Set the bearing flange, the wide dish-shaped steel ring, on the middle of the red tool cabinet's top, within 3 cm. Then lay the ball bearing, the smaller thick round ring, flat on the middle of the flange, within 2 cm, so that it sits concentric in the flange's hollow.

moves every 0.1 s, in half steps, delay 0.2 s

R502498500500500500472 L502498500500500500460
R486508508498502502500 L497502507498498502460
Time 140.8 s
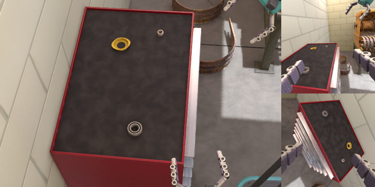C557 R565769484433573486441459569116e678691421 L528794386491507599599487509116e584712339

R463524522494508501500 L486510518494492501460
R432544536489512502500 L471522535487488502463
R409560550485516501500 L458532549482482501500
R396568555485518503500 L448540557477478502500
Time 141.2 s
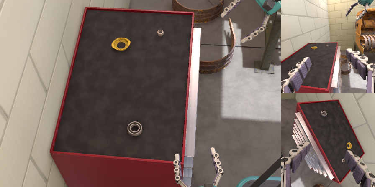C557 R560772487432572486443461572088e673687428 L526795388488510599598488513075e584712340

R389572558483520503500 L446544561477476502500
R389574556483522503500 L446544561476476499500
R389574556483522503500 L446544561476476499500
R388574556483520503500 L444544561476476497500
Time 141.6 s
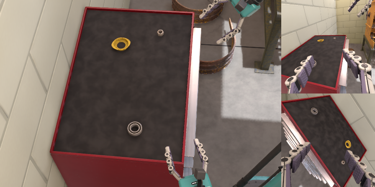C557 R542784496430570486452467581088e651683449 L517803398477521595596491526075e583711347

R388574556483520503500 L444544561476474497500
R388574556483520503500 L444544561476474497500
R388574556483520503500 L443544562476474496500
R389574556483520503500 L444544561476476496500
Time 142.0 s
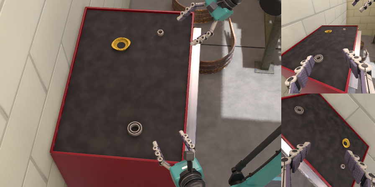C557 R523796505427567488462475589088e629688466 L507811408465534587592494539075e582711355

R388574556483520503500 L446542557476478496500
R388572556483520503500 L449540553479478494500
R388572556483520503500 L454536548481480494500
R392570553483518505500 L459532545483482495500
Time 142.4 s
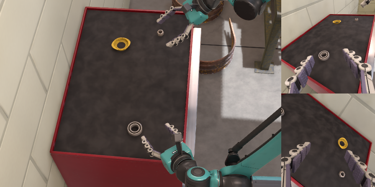C557 R505809514425565489472483595088e611699479 L498818418456546577586497551075e581712364

R397566550483518505500 L462528540485484495500
R406560545485516503500 L467524534487486495500
R415552541487514504500 L472522529489486496500
R428542535489512504500 L477518524491488496500
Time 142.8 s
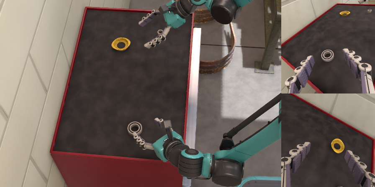C557 R487821523423563490482493598088e597714487 L491824425451554568581499559075e581714371

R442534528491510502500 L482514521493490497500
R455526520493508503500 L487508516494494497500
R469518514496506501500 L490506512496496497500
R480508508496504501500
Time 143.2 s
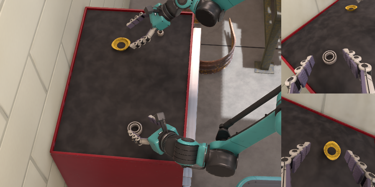C557 R476828528421561491488498599088e590724490 L487827429449559563577500563075e580715375

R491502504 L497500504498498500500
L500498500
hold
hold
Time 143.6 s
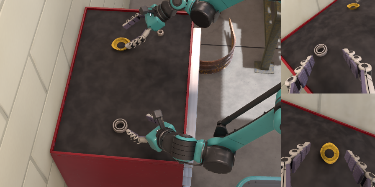C557 R473830529421561491489500599088e589727491 L486828430448560561577500564075e580716376

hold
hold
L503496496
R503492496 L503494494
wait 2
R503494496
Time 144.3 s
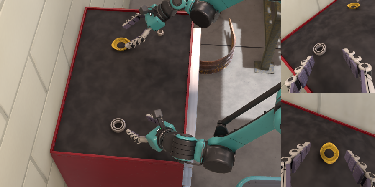C557 R474830529421561491489500599088e589727491 L486827430448560561577501564075e580716376

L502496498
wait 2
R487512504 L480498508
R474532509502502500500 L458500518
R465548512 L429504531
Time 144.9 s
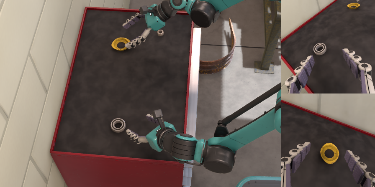C557 R473830529421561491489500599088e589728491 L486827430448560561577501564075e580716376

R468554510 L416510537502500498500
R478548506 L418520535
R487536502 L433530530
R496520497 L455540522
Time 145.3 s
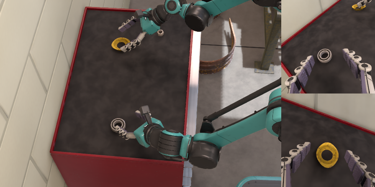C557 R468839531421561492490500600088e584737493 L473829436449560561577499564075e576723378

L475546514
L491542506
L497534504
L500520500
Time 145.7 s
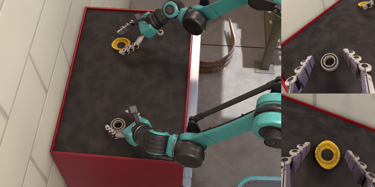C557 R467842531421561493490500600088e583739493 L467837439449560562577499564075e571731380

hold
L502500498
hold
hold
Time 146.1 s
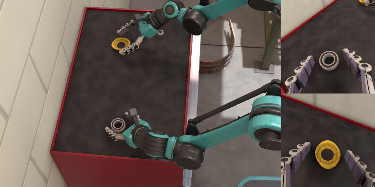C557 R467842531421561493490500600088e583739493 L467840439449560562577499564075e570734380

hold
R502496498500500500468 L502496498500500500468
hold
hold
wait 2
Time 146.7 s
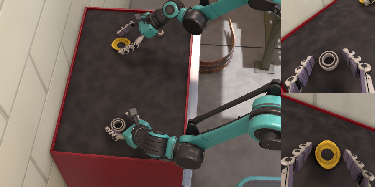C557 R467842531421561493490500600062e583739493 L467840439449560562577499564057e570734380

hold
R501492496
R502470488500500500490 L500486498
R507448473 L502476500500500500490
R516444436 L503462505
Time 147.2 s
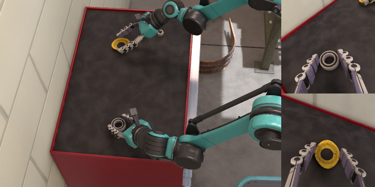C557 R467841531421561492490500600062e584739493 L467840439449560562577499564050e570734380

R523456399 L504456513
R529474369 L503460525500498502500
R529486359500498500500 L501468535
R530496365 L501480539
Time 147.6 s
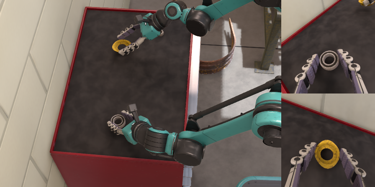C557 R470834518421561493491500600062e585728486 L467834442449560561576499564049e572730381

R528504377 L501486539
R523518403 L502492533
R518532428 L503494529
R510538457 L504496523
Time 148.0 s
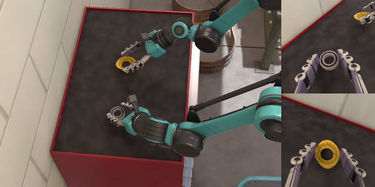C557 R474835498421561492490500599062e584723478 L467832448448560561576500565049e573729384

R506534479 L503496519
R504522491
hold
hold
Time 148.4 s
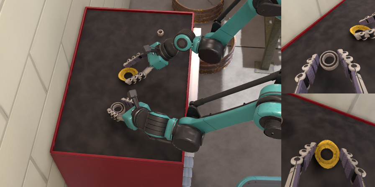C557 R475841493421561492490500599062e581727476 L467832452448560561576500565049e574730386

hold
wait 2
R502496498500500500519
hold
hold
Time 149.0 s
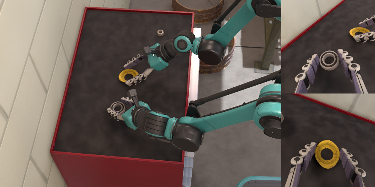C557 R475842493421561492489500599062e581727476 L467832452448560561576500565049e574730386

hold
hold
hold
R500482498 L504494503
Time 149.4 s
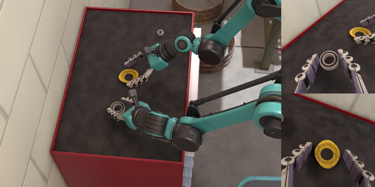C557 R475842493421561492490500599081e581727476 L467832452448560561576500565049e574730386

R500456500 L504494509
R499434516 L508494522
R500424545 L510496532500498500500
R496430577500500502500 L513496547
R493446602 L517496562
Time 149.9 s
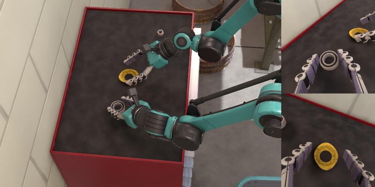C557 R475836494421561492489500599081e585722476 L467832454448560561576500565049e574730387

R491462612 L518496575500498500500
R491472612 L522494588
R493476600 L523494592502496500500
R494478586 L522494588
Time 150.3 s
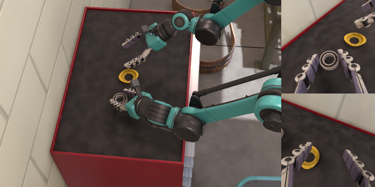C557 R473828510421561491489500599081e588721483 L469832464447560560575500566049e576731393

R497482569 L520494577
R496486552 L517494560
R498488534 L511494541
hold
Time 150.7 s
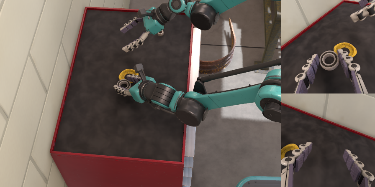C557 R472825524421561491489500599081e590723488 L472832478446560559574500567049e578734400

hold
L504496499
hold
R504496499
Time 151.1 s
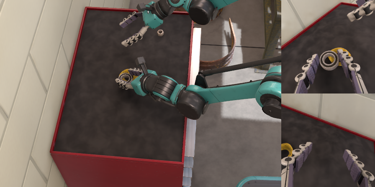C557 R472824528421561491489500599081e590724489 L473831482446560560574500567049e579734401

hold
hold
hold
R502496498
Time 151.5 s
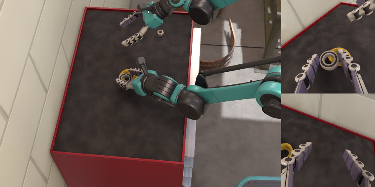C557 R472824528421560492490500599081e590724489 L473832482446560560574500567049e579734401

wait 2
L507498518500498502500
L509500536
L513508547
L512518545
L509524530
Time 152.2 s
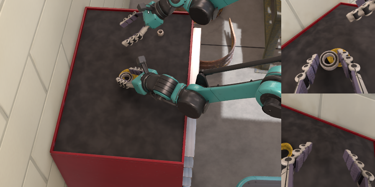C557 R472824528421560492489500599081e590724489 L474832486446560559574500568049e579736403

L505528515
L504524503
L502518498
hold
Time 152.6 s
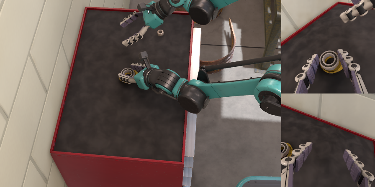C557 R472824528421561492489500599081e590724489 L475837491445559559574500568049e579740406

hold
L503498496
hold
hold
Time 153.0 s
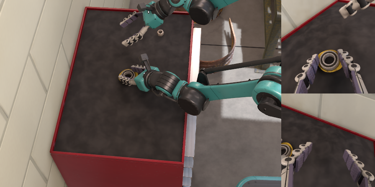C557 R472824528421560492489500599081e590724489 L475839491445560559574500568049e579742406

hold
L502496498500500500528
hold
hold
hold
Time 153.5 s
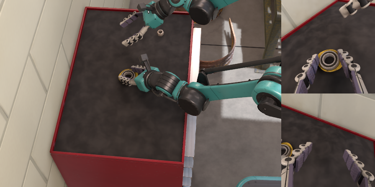C557 R472824528421560492489500599081e590724489 L475839491445560559574500568061e579742406

hold
hold
L503478496
L505448493
L518418481
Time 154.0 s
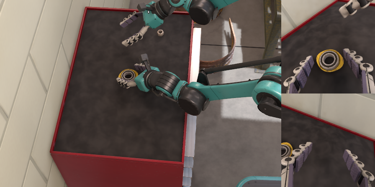C557 R472824528421560492489500599081e590724489 L475839491446560559574500568078e579741406

L534398462
L546400452
L546414450
L536440460
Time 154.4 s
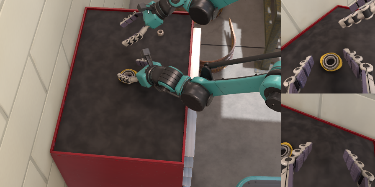C557 R472824528421560491489500599081e590724489 L479825487446560559574500568078e583728402

L521466475
L510484490
hold
hold
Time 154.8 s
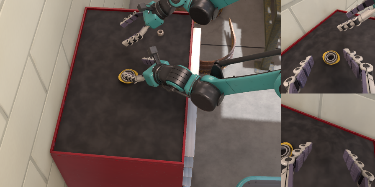C557 R472824528421560492489500599081e590724489 L484818482445560559574500568078e587720399

hold
hold
hold
hold
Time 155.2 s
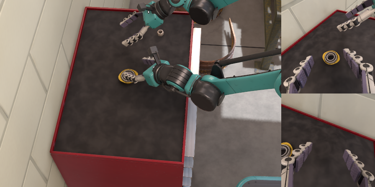C557 R472824528421560492489500599081e590724489 L484818482446560559574500568078e587720399

hold
hold
hold
hold
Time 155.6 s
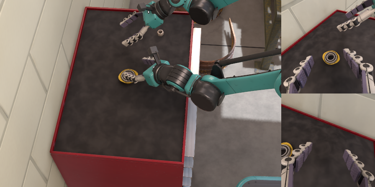C557 R472824528421560492489500599081e590724489 L484818482446560559574500568078e587720399

hold
hold
hold
hold
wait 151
done
